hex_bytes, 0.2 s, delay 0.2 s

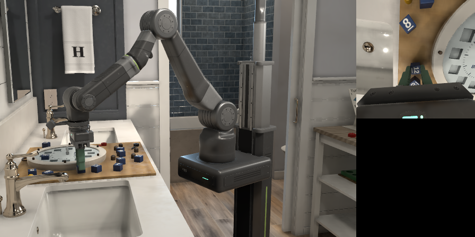R -326 373 1217, 0 100 0, -41 0 91, 25. Base. Camera 1315, 0 17 98, 100 0 0

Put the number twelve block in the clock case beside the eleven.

8AD9957057FD805572FE2800800800
